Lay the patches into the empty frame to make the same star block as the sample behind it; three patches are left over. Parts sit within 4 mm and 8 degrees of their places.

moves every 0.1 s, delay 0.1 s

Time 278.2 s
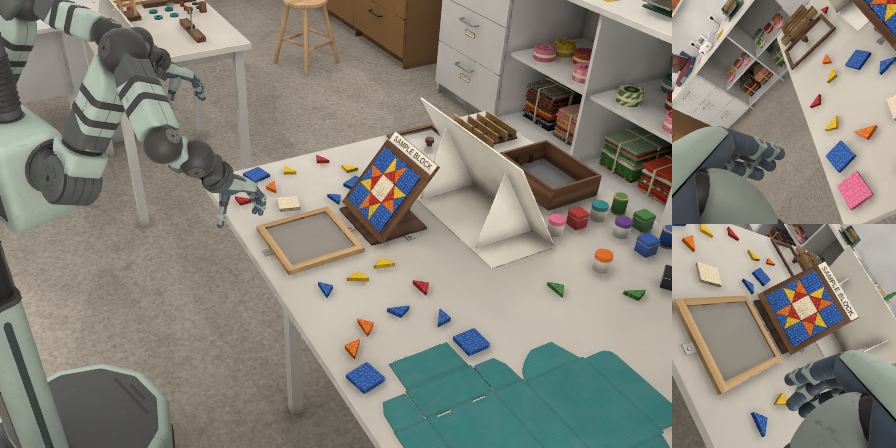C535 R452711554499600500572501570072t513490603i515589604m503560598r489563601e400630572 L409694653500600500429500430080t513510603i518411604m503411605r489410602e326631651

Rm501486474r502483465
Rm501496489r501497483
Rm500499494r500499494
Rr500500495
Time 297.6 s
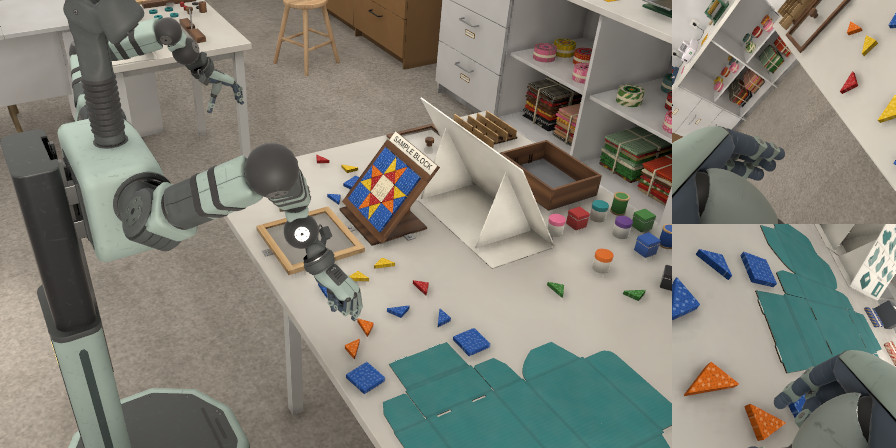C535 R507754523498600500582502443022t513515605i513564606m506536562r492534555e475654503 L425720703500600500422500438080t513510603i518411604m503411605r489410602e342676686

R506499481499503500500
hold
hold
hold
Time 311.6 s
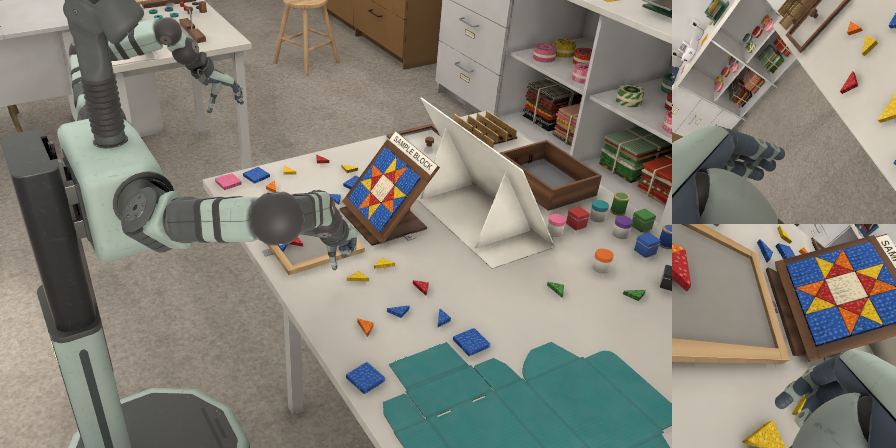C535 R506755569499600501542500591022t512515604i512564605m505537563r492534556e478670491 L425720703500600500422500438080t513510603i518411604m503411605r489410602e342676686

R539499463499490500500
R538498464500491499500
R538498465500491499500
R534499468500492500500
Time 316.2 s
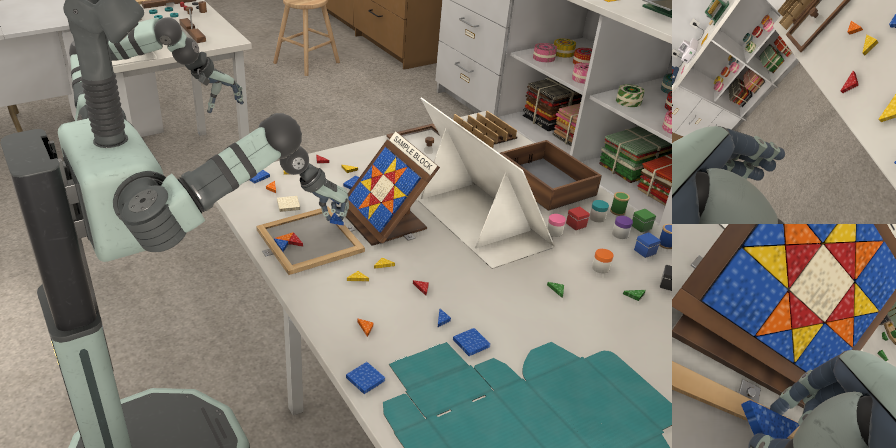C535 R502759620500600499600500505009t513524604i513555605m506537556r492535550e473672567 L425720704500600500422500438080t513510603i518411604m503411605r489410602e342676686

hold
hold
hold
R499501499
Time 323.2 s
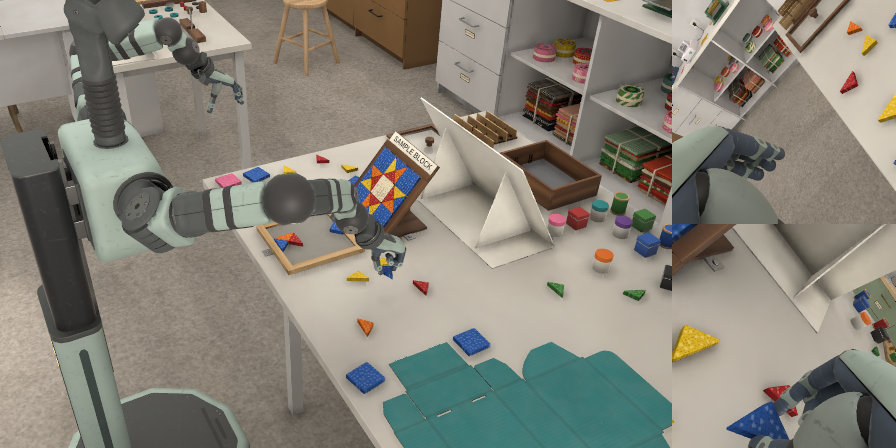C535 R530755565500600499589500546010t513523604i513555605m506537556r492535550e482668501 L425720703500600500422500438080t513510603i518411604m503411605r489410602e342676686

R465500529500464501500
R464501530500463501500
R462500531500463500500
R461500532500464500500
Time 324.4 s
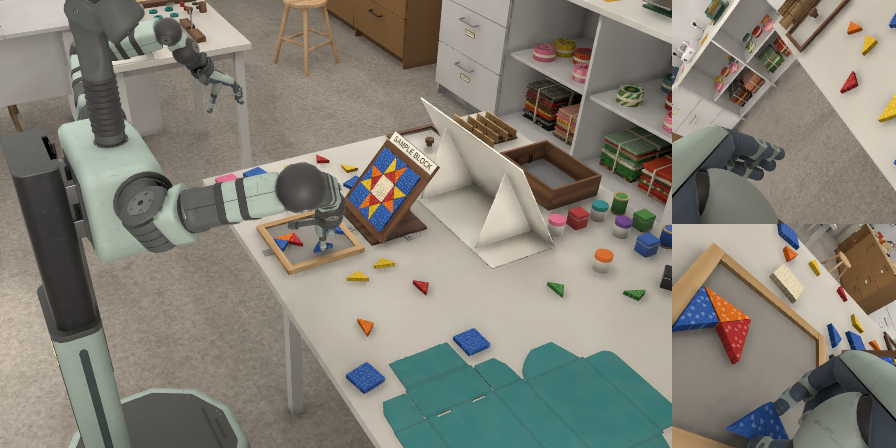C535 R495762595499600499493501600010t513523604i513555605m506537556r492535550e486671516 L425720703500600500422500438080t513510603i518411604m503411605r489410602e342676686

R499499499
hold
hold
R500502498
R500505498
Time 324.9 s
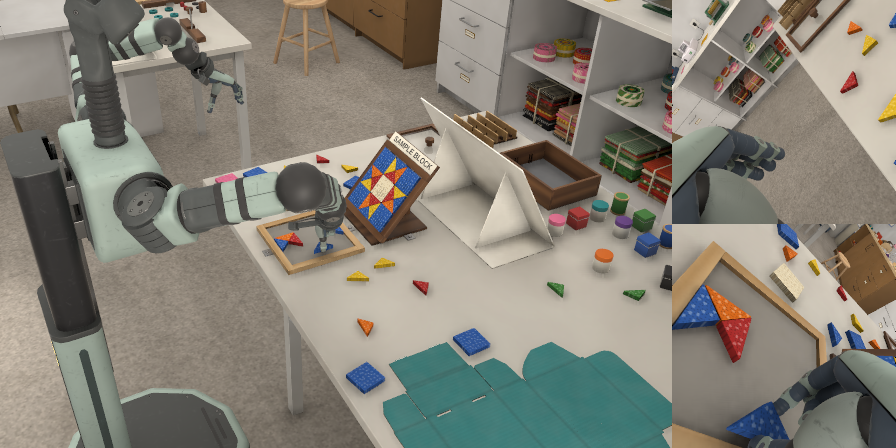C535 R495762595499600499493501600010t513523604i513555605m506537556r492535550e486671516 L425720704500600500422500438080t513510603i518411604m503411605r489410602e342676686

R499507498t501504499i500497499m500500499
R499505499t500501500i500499500m500500499
R500502499t500499500i500501500m500500501
R500501498m500500501
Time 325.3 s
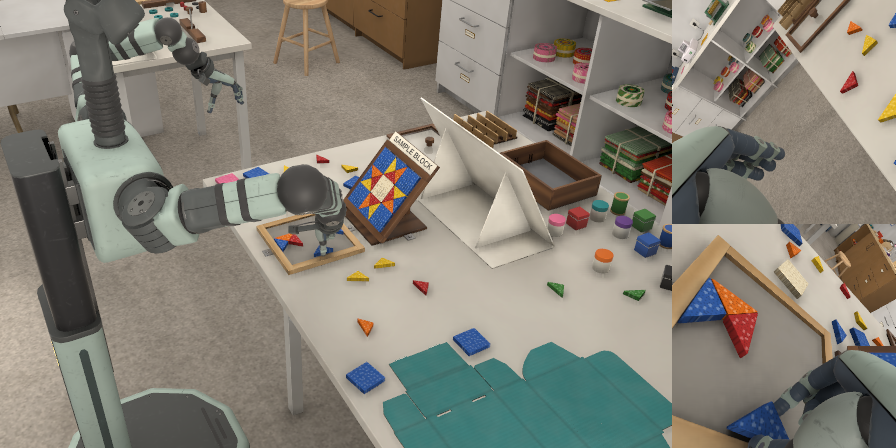C535 R495765595499600499493501600011t513523604i513556605m506537556r492535550e487672517 L425720703500600500422500438080t513510603i518411604m503411605r489410602e342676686

R500501498t500499500i500501500
Rt500498500i500501500
Rt500495500i500503500
Rt500492500i500505500m500500502r500500502
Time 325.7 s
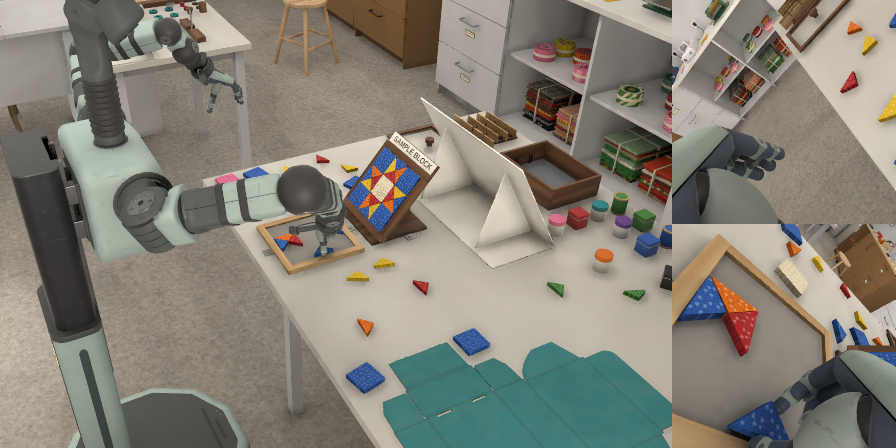C535 R495765595499600499493501600012t513523604i513558605m506537557r492535550e487672517 L425720703500600500422500438080t513510603i518411604m503411605r489410602e342676686

Rt500491500i500504500m500500503r500499504
Rt500491501m499500504r500499504
R499499498r500499503
R499490498501501500500m500500502r500500502
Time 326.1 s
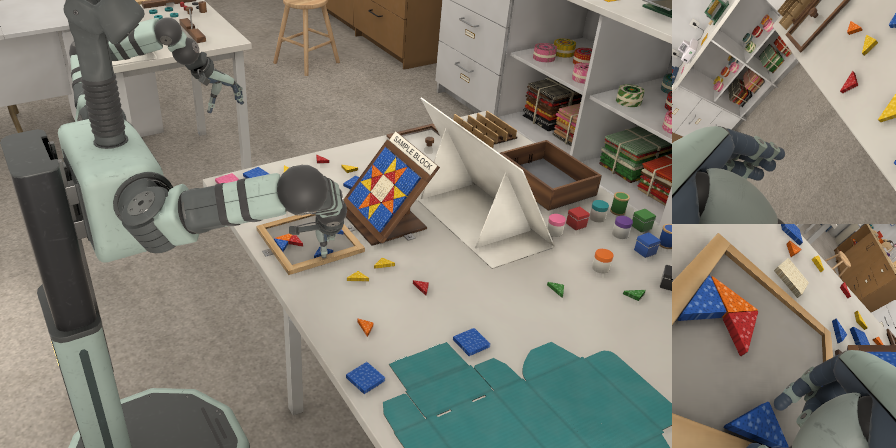C535 R495765595499600499493501600021t513516604i513562605m506537560r492534553e487673517 L425720704500600500422500438080t513510603i518411604m503411605r489410602e342676686

R502481498
R512476496500503500500t500502500m500500501
R523477493500505500500i500501500
R535485489500507500500
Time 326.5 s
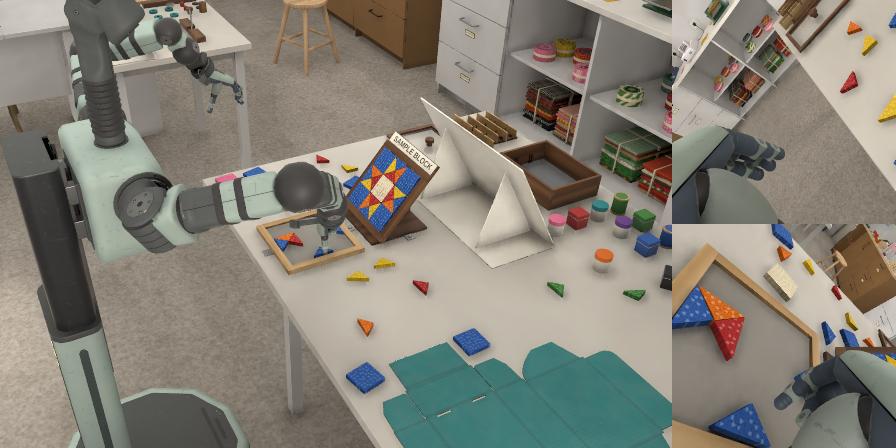C535 R498757594499600499496501600024t513513605i513563605m505537562r492534555e485668513 L425720703500600500422500438080t513510603i518411604m503411605r489410602e342676686

R544494487500509500500
R547498486500511500500
R545499486500511500500
R539499488500509500500
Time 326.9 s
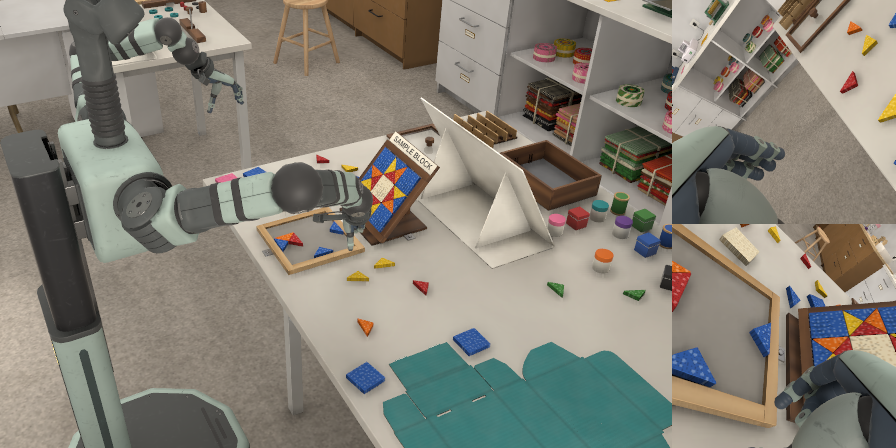C535 R514754589499600500508501600023t513514605i513564605m505537562r492534555e485669512 L425720703500600500422500438080t513510603i518411604m503411605r489410602e342676686

R533498490500507499500
R526498492501505499500
R519499494501503500500
R510499496
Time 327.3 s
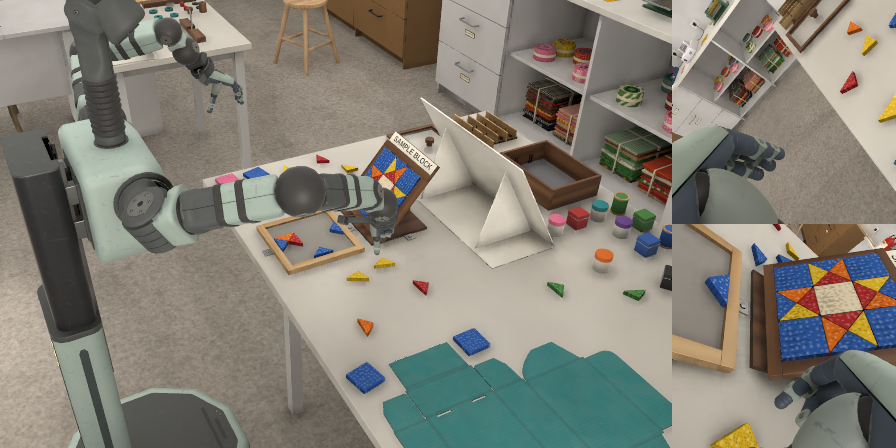C535 R529754585499600500519500598023t513514605i513564605m505537562r492534555e486671514 L425720703500600500422500438080t513510603i518411604m503411605r489410602e342676686

hold
hold
hold
hold
R499508501
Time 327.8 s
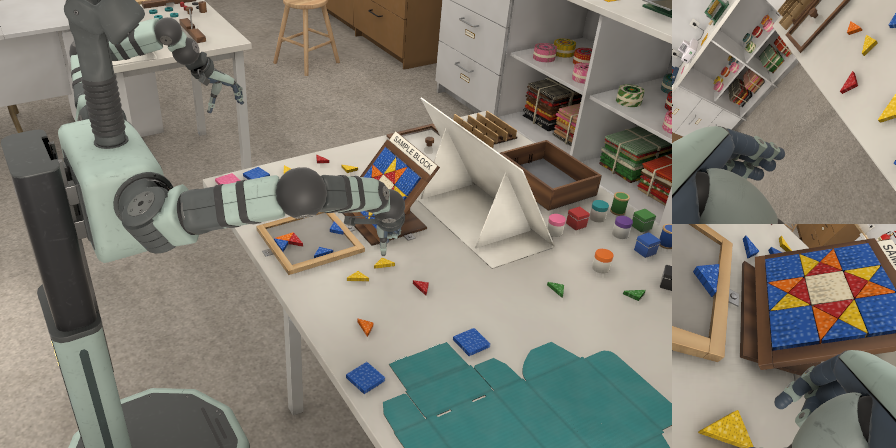C535 R532754584499600500520500598023t513514605i513564605m505537562r492534555e486672514 L425720703500600500422500438080t513510603i518411604m503411605r489410602e342676686

R500517504
R500524505499500500500e506517509
R500524504t500502500i500499500
R499522502t500506500i500495500
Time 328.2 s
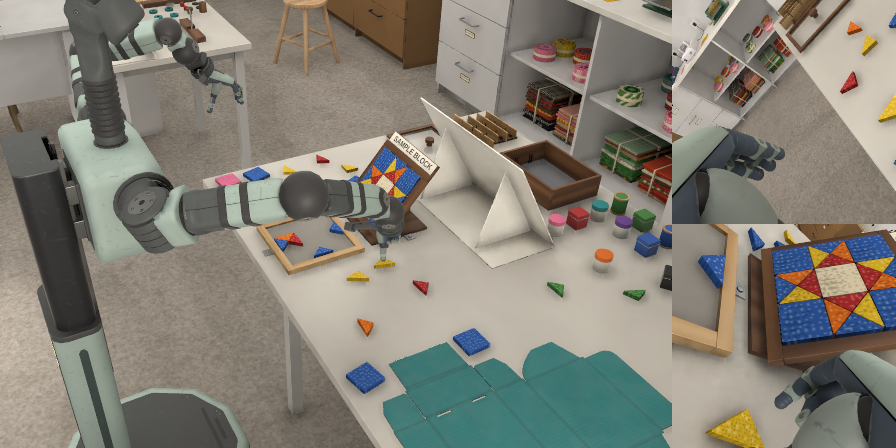C535 R532760586499600500520501598023t513514605i513564605m505537562r492534555e488676516 L425720703500600500422500438080t513510603i518411604m503411605r489410602e342676686

R499516500t500509500i500492500
R499509499t500510500i500490500
Rt500504499i500496499
Rt500505499i501495499m500500498r500500498
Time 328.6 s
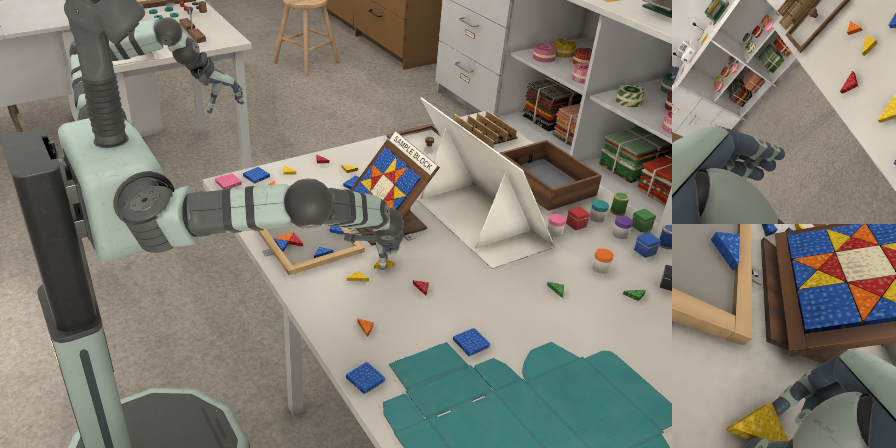C535 R532768587499600499520501598011t513523605i513556606m505537562r492534555e489681518 L425720703500600500422500438080t513510603i518411604m503411605r489410602e342676686

R499500499t500506498i501494498m500500497
Rr500500498
Ri500495499m500500497r500500498
R499498499r500500498
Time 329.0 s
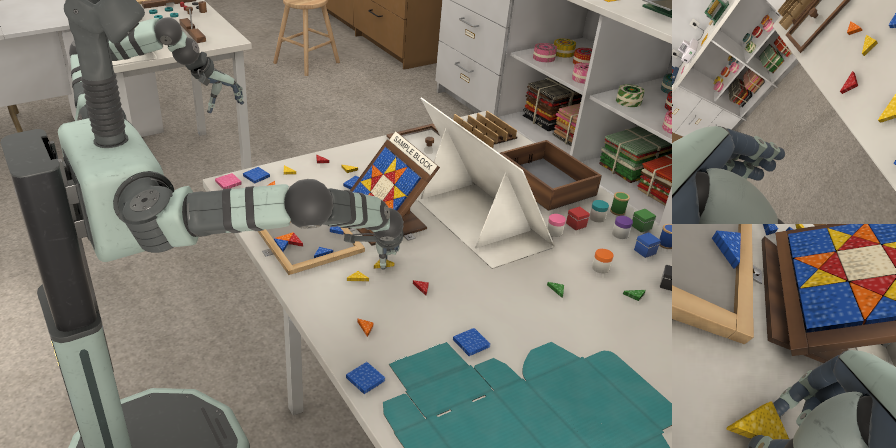C535 R532768587499600499520501598010t513523604i513555605m505537559r492534553e489681518 L425720703500600500422500438080t513510603i518411604m503411605r489410602e342676686

R499488499m500500497r500500498
R498477499r500501498
R488470501500498499500
R476470504500496499500
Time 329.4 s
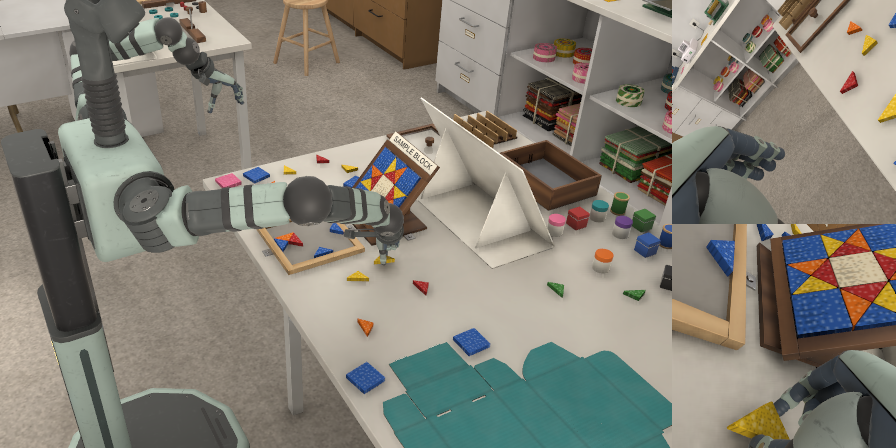C535 R532763587499600499520501598010t513524604i512556605m505537556r492534551e489678517 L425720703500600500422500438080t513510603i518411604m503411605r489410602e342676686

R463480508500495500500
R454492511500494501500
R449499512500493501500
R448500512500492500500e498495500
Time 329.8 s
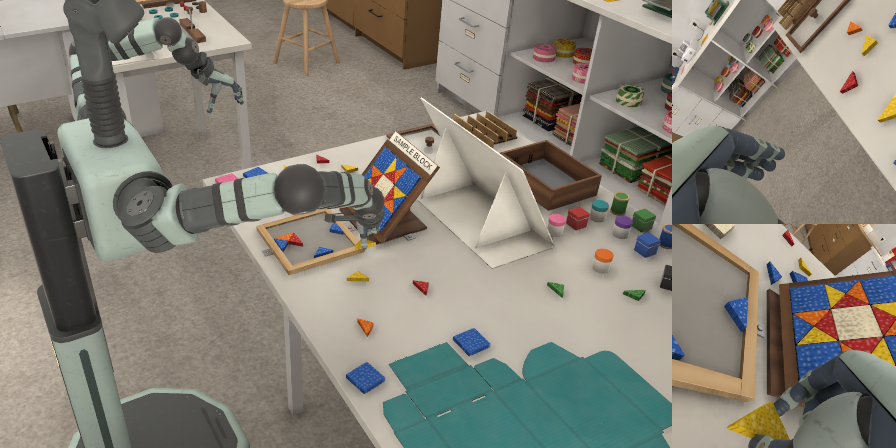C535 R515755591499600499512501599010t513524604i512556605m505537556r492535550e485669514 L425720703500600500422500438080t513510603i518411604m503411605r489410602e342676686

R448500512500492500500e499497502
R448500511500492500500
R448500511500493500500
R450500512500493500500
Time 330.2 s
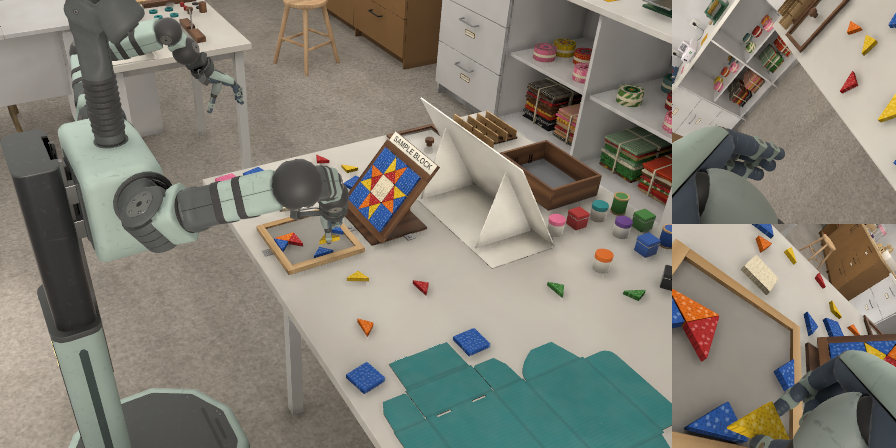C535 R493755596500600499500501600010t513524604i512556605m505537556r492535550e485667515 L425720703500600500422500438080t513510603i518411604m503411605r489410602e342676686

R457504510500494501500
R466509508500496501500
R481514503
R493516500
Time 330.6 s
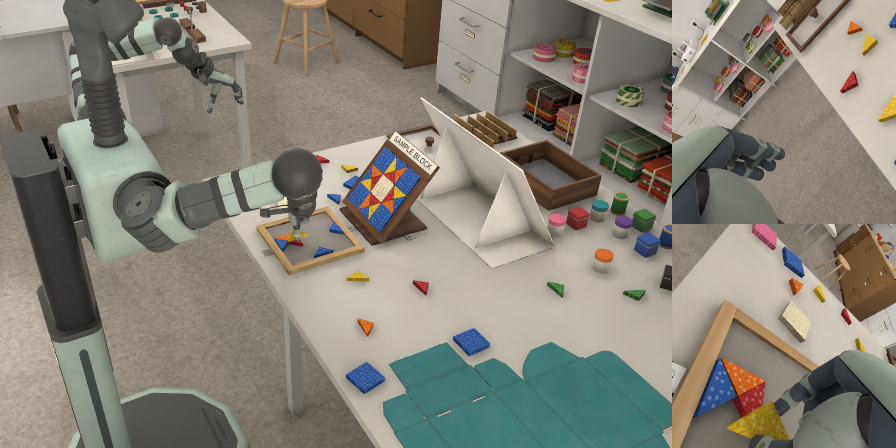C535 R478757600499600499494501600010t513524604i512556605m505537556r492535550e485666520 L425720704500600500422500438080t513510603i518411604m503411605r489410602e342676686

R499511499
hold
R500500499
hold
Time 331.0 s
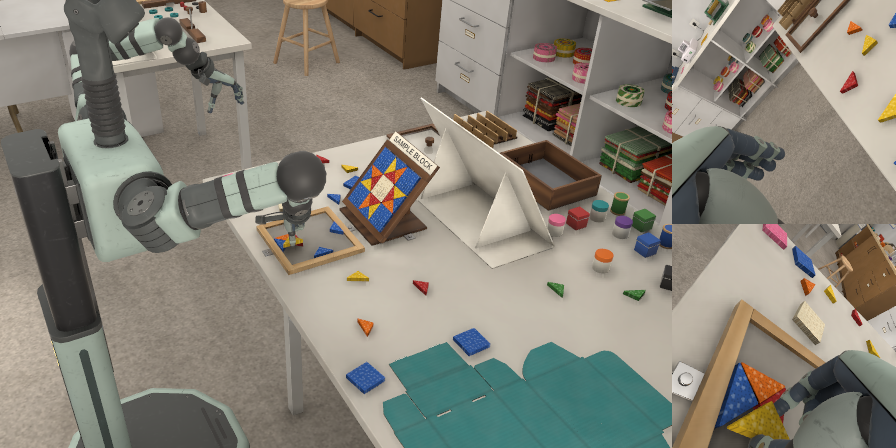C535 R476762601499600499493501600010t513524604i512556605m505537556r492535550e486669523 L425720703500600500422500438080t513510603i518411604m503411605r489410602e342676686

hold
R500501498501499500500
R500502498501498500500
R500503498
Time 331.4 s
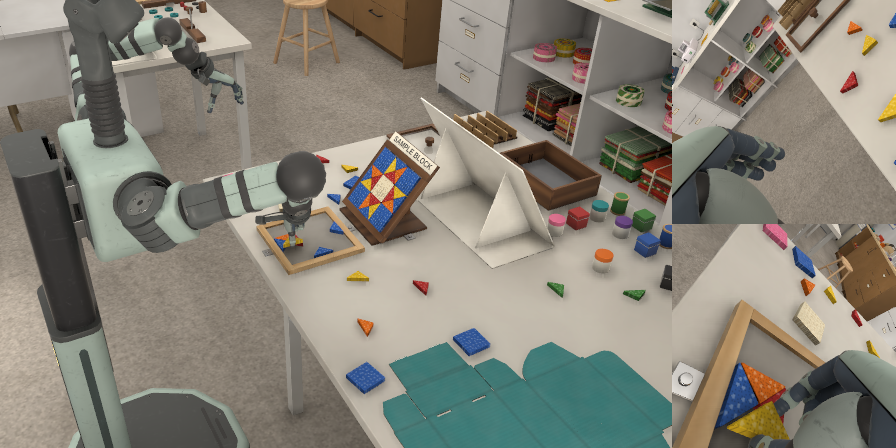C535 R476762601499600499492501600010t513524604i512556605m505537556r492535550e486669522 L425720704500600500422500438080t513510603i518411604m503411605r489410602e342676686

R500503499t500503499i501496499
R499502500t500501500i500499500
Rt500499500i500501500
R498501500
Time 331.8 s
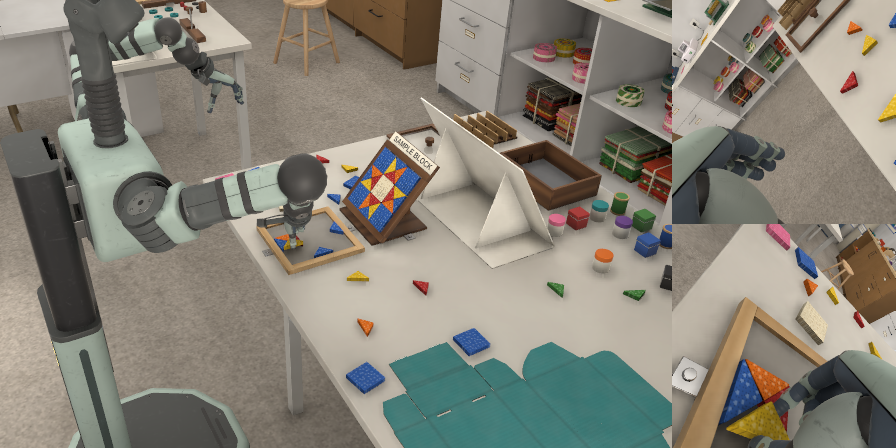C535 R476763601499600500492500600010t513523604i513555605m505537556r492535550e487670523 L425720703500600500422500438080t513510603i518411604m503411605r489410602e342676686

Ri500502500
Rt500499500
Rt500497500i500505500
Rt500494500i500508500m500500502r500500502
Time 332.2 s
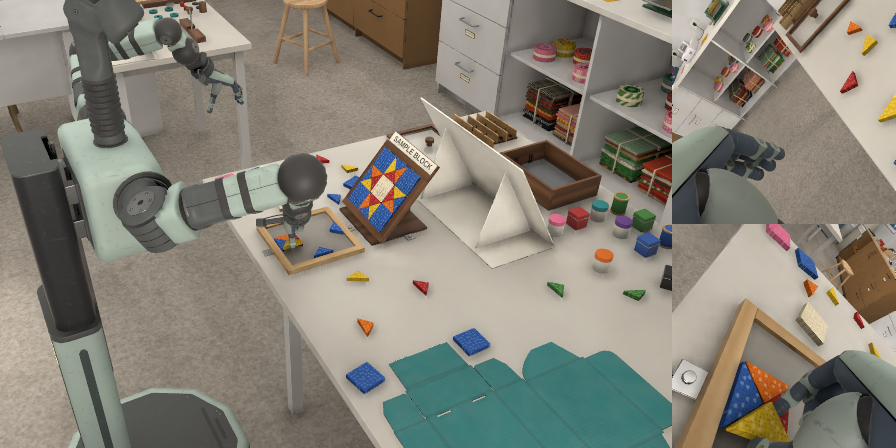C535 R476763601499600500491500600013t513521604i513556605m505537556r492535550e487670523 L425720703500600500422500438080t513510603i518411604m503411605r489410602e342676686

Rt500495500i500509501m500500504r500499503
Rt500497500i500508501m500500505r500499504
R500499499i499507501m500500504r500499503
R500489499r500500502
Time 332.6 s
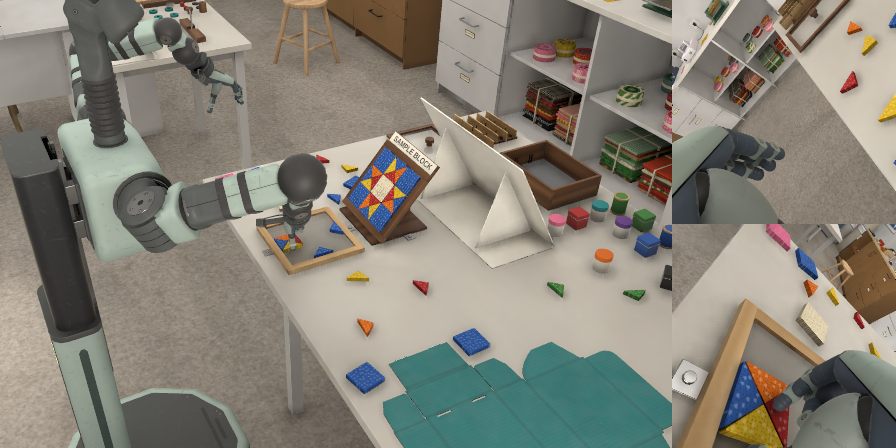C535 R476763601499600500491500600020t512516604i513562605m505536560r492534553e487670523 L425720703500600500422500438080t513510603i518411604m503411605r489410602e342676686

R499478502
R497477520500499499500i500498500m500500501r500500501
R495484539500498499500t500496500i501500500e497495535
R494492551500497500500t500493501i500503500
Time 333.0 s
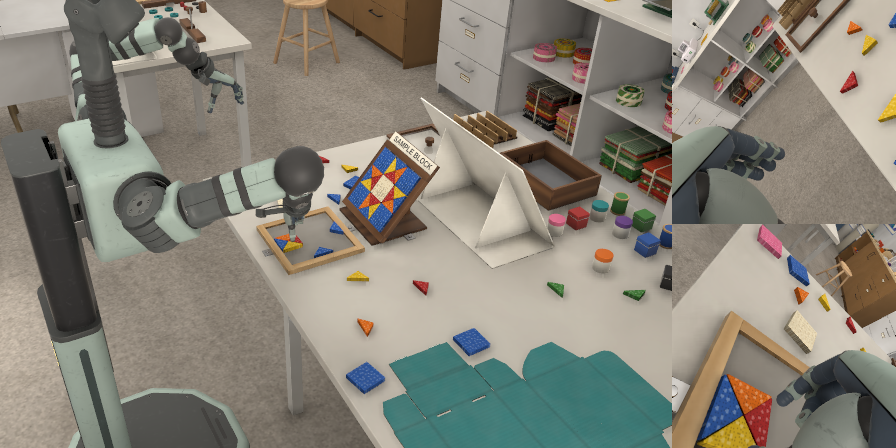C535 R476757604499600500491500600023t512516604i512567606m505536562r492534555e485665525 L425720703500600500422500438080t513510603i518411604m503411605r489410602e342676686

R493497555500496500500t500490500i500507500
R493498556500496500500t500489500i500510500
R493498554500496500500t500489500i500511500
R493497548501497500500
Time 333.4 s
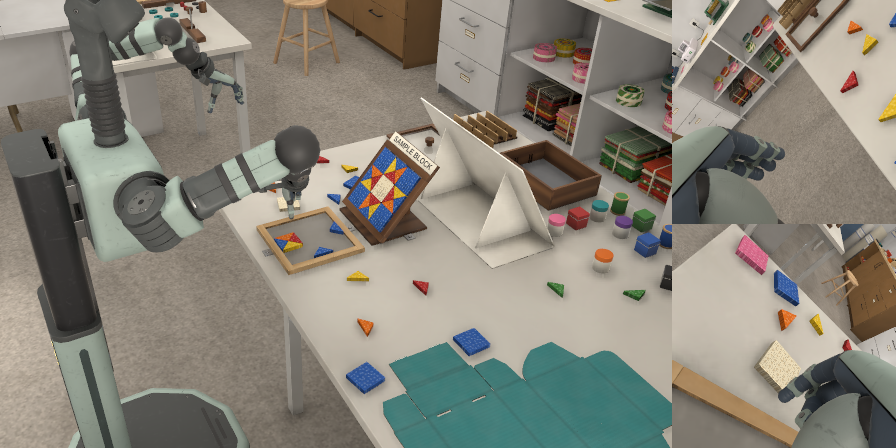C535 R473755631500600499485501599039t512504605i512575606m505536562r492534555e481668551 L425720704500600500422500438080t513510603i518411604m503411605r489410602e342676686

R494498542501498500500
R496498533501498500500
R497499523
R498499511
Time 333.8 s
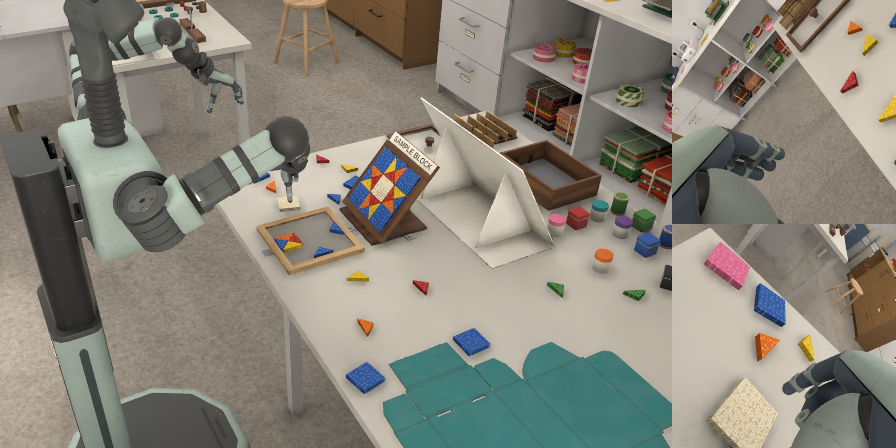C535 R471754647500600499482501598048t512498605i512581606m505536562r492534555e477671561 L425720704500600500422500438080t513510603i518411604m503411605r489410602e342676686

hold
R500499498
hold
hold
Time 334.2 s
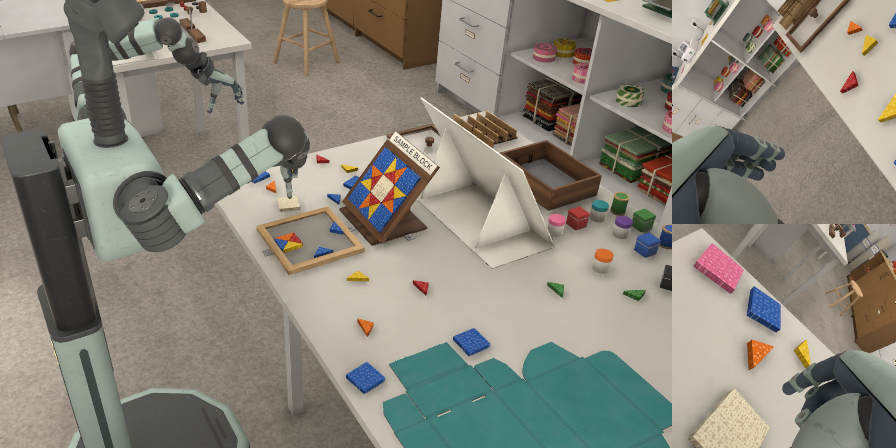C535 R471754650500600499481501598048t512498605i512581606m505536562r492534555e475672564 L425720703500600500422500438080t513510603i518411604m503411605r489410602e342676686

hold
R500508501
R499517503
R499523503e500520509
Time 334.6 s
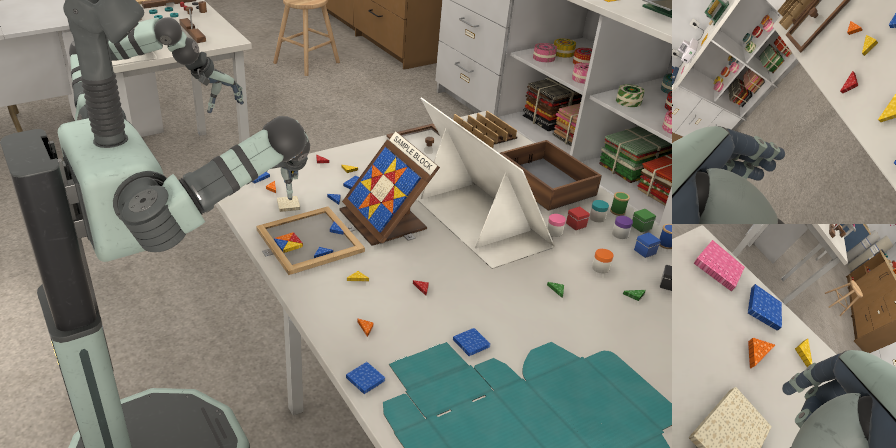C535 R471757650500600499481501598048t512498605i512581606m505536562r492534555e475672564 L425720704500600500422500438080t513510603i518411604m503411605r489410602e342676686

R499524502e501521507
R499521501t500504500i500496500
R499515500t500507500i500493500
R500508499t500510500i500490500
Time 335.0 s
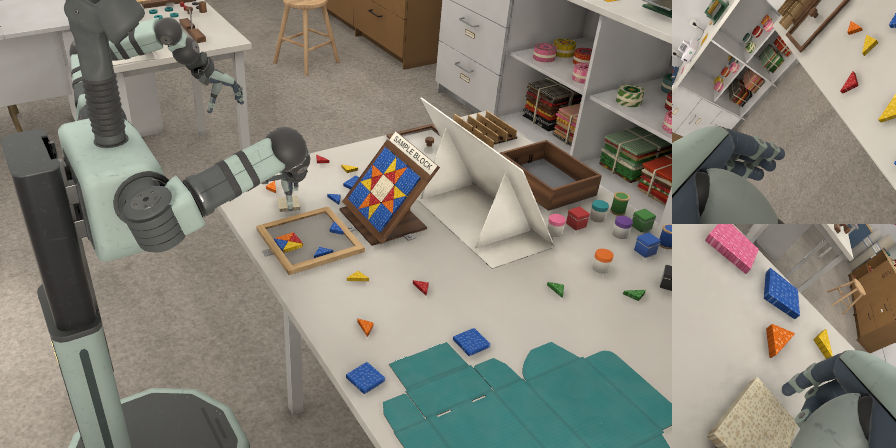C535 R471766652500600499481501598044t512501605i512578606m505536562r492534555e475680567 L425720704500600500422500438080t513510603i518411604m503411605r489410602e342676686

R500504498t501500500i501500500
Rt501504500i501497500m500500498r500500498
Rt500504500i500496500m500500497
Rr500500497
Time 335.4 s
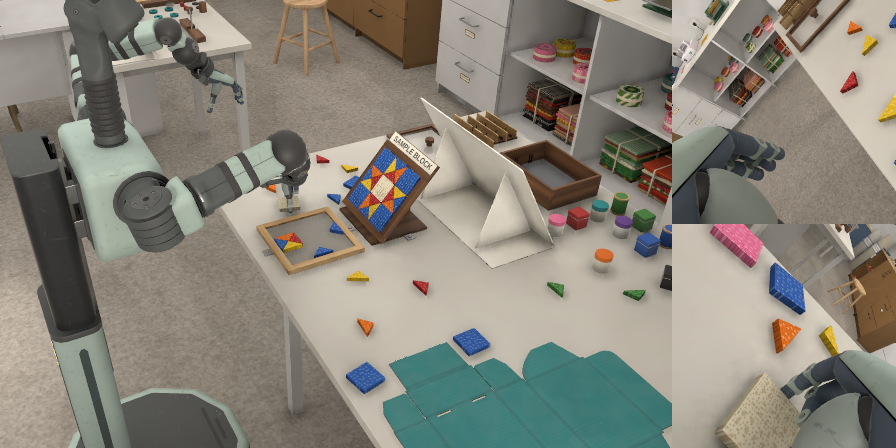C535 R471768652500600499481501598036t513506605i513573606m505537561r492534554e476682568 L425720704500600500422500438080t513510603i518411604m503411605r489410602e342676686

Rt500504500i500496500m500500497
R499497499r500500498
R499488499i500495500m500500497r500500498
R500478497t500504500
R503470490500498500500r500501498
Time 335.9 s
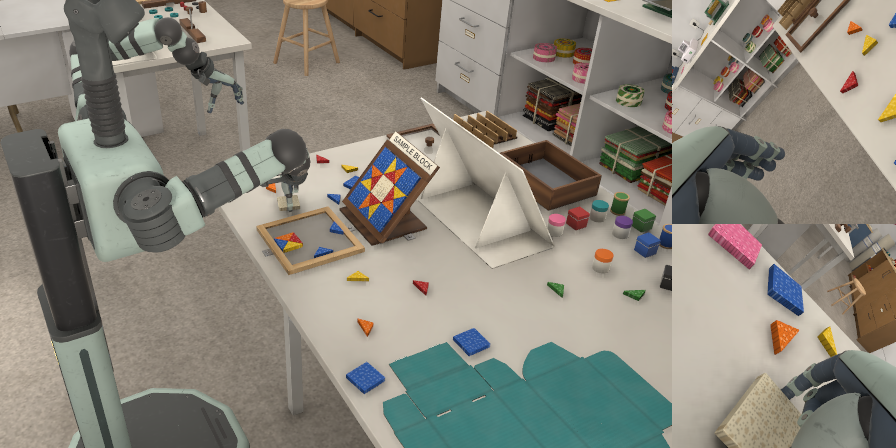C535 R471765652500600499481501598035t513507605i512572606m505537557r492534551e475679567 L425720704500600500422500438080t513510603i518411604m503411605r489410602e342676686

R507469480500496500500t500505500i501495500
R512479467500493500500
R516492456500491500500
R518499452500490500500e516495462
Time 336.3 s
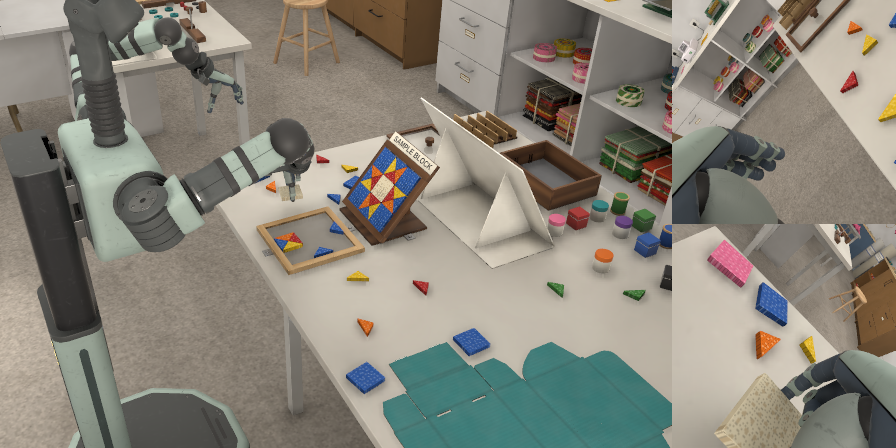C535 R474755644500600499476501597035t513507605i513572606m505537556r492535549e478671559 L425720704500600500422500438080t513510603i518411604m503411605r489410602e342676686

R518499452500490500500e514497462
R518500452500490500500
R517500454500491500500
R514504461499493500500
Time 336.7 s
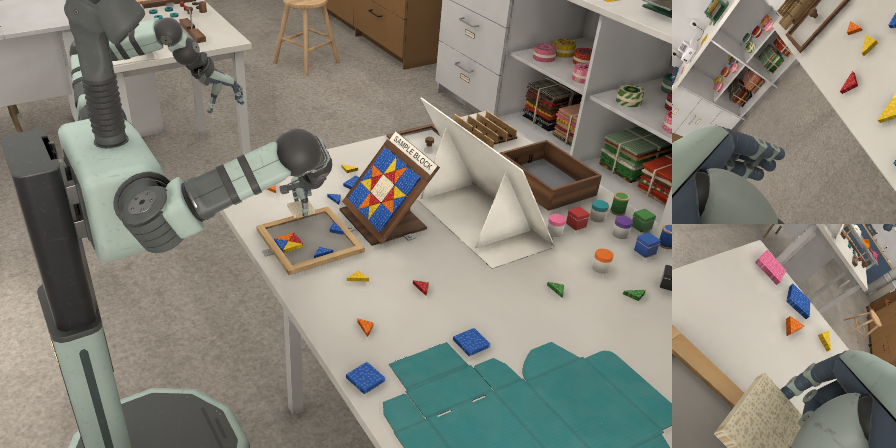C535 R482755624500600500462500593035t513507605i513572606m505537556r492535549e484669543 L425720703500600500422500438080t513510603i518411604m503411605r489410602e342676686

R511510469499495500500
R506515483500497500500
R502516493
R500510499
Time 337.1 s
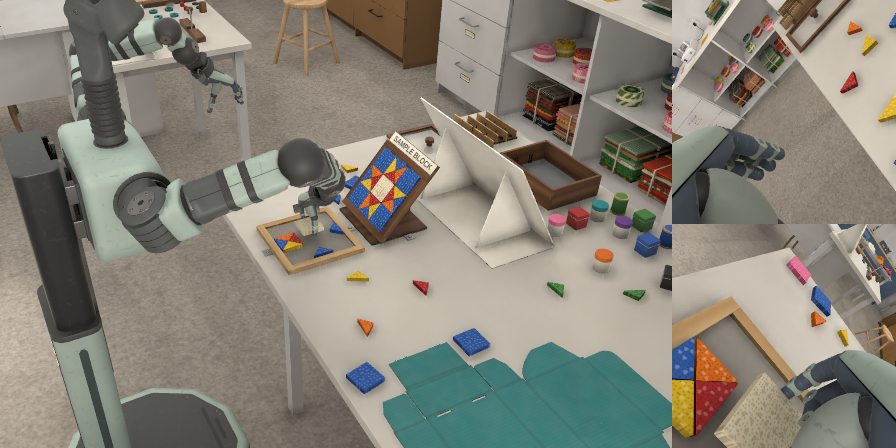C535 R486759611500600500455500589035t513507605i513572606m505537556r492535549e486669535 L425720703500600500422500438080t513510603i518411604m503411605r489410602e342676686

hold
R499500499500500500500
hold
hold
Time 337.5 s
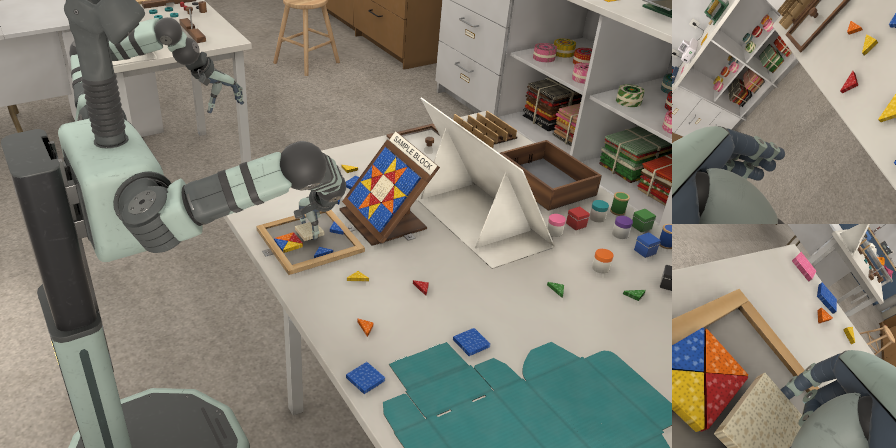C535 R486762611500600499455500589035t513507605i513572606m505537556r492535549e486671535 L425720704500600500422500438080t513510603i518411604m503411605r489410602e342676686

hold
R500501499499500500500
R500503499
R500505499
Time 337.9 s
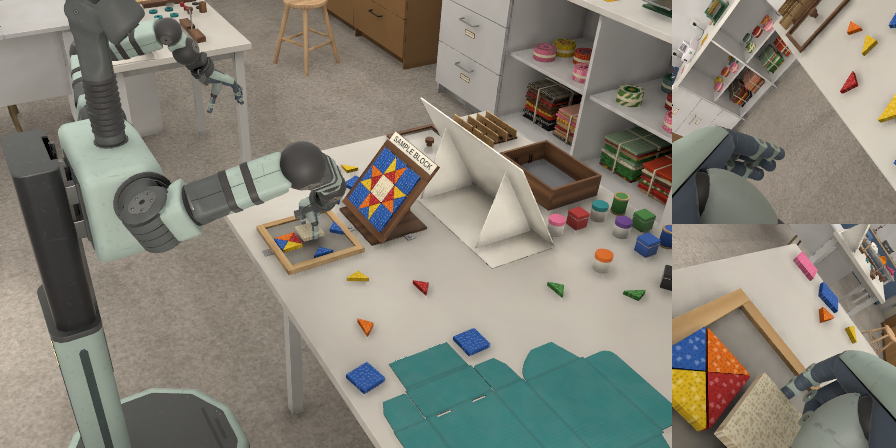C535 R486762611500600498455501589035t513507605i513572606m505537556r492535549e486671536 L425720704500600500422500438080t513510603i518411604m503411605r489410602e342676686

R500507499t501504500i500497500
R499507498t500501500i500499500
R498505498t500499500i500501500
R498503499500501500500
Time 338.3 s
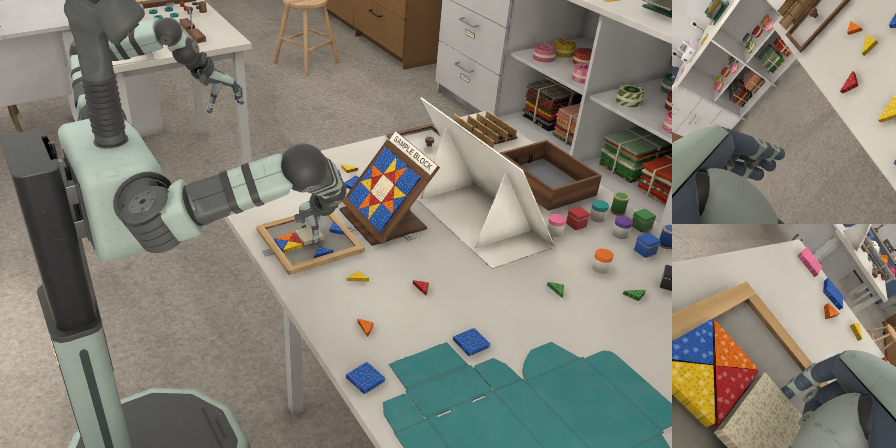C535 R486765611500600498455501589036t513506605i513573606m505537556r492535549e487673537 L425720704500600500422500438080t513510603i518411604m503411605r489410602e342676686

Rt500499500i500501500
Rt500499500i500501500
Rt500497500i500503500
R500500498t500495500i500505500m500500502r500500502
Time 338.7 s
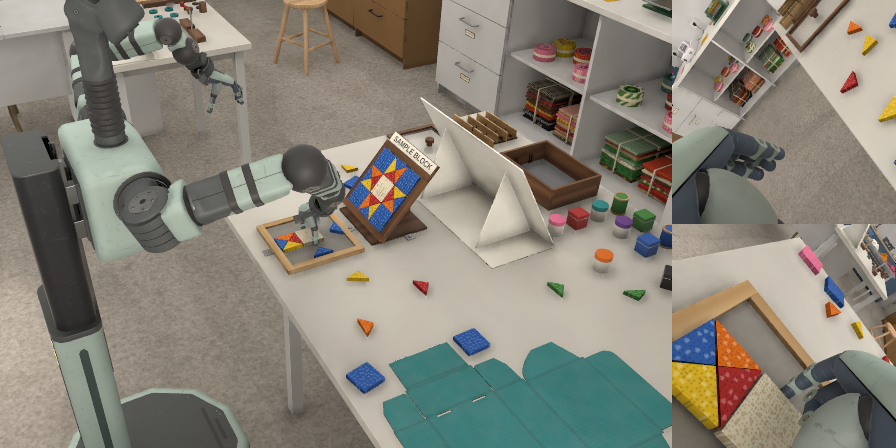C535 R486766611500600498455502589037t513505605i513574606m505537556r492535549e487673537 L425720704500600500422500438080t513510603i518411604m503411605r489410602e342676686

Rt500495500i500505500m500500504r500499504
Rm500500505r500499504
Rr500499503
R499493499m500500502r500500502
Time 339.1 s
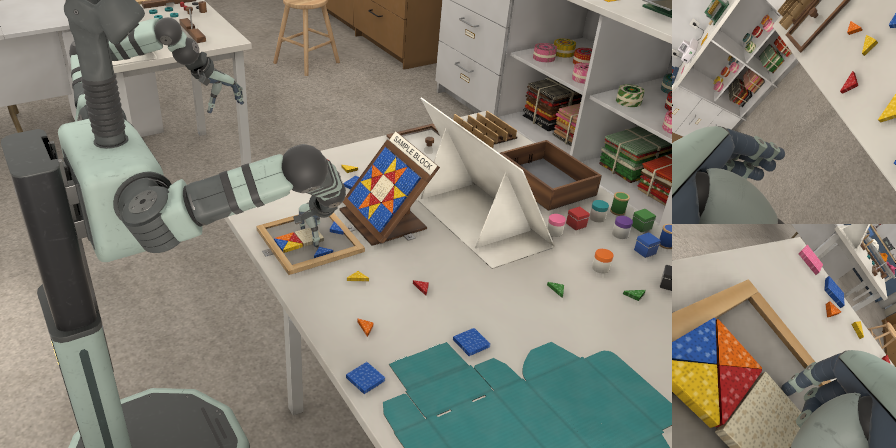C535 R486766611500600498455501589045t513500605i513579606m505536561r492534554e487673537 L425720704500600500422500438080t513510603i518411604m503411605r489410602e342676686

R499481499t500499500r500500502
R506474492m500500501
R518475480
R528482468t500499500i500501500e500493474
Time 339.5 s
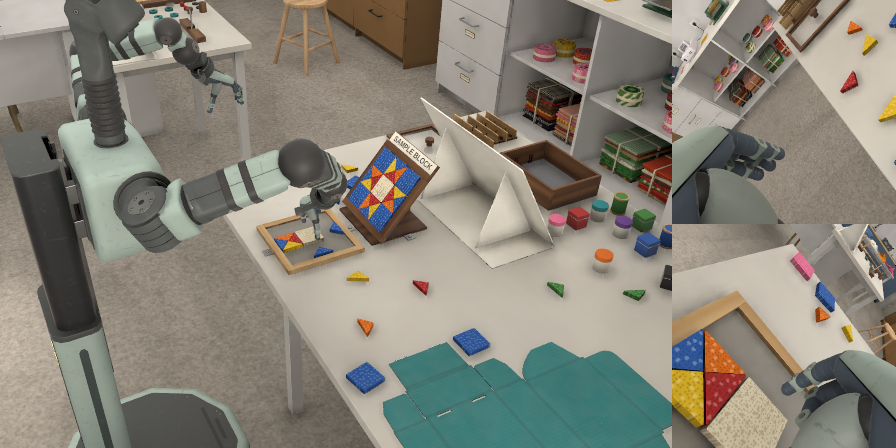C535 R488758609500600498455502589046t513499605i513579606m505536562r492534555e486669535 L425720704500600500422500438080t513510603i518411604m503411605r489410602e342676686

R535491462e502500473
R538497459e502503477
R538499459e501504481
R538499459e501505484
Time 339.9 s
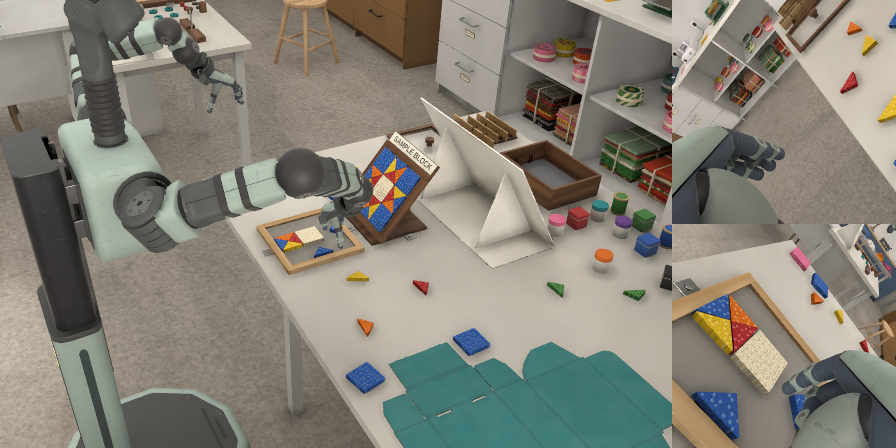C535 R503755593499600499455501589048t513498605i513580606m505536562r492534556e486667523 L425720703500600500422500438080t513510603i518411604m503411605r489410602e342676686

R538499459e501506487
R538498459e502507490
R537499459e503509493
R537499459499506500500e503511491
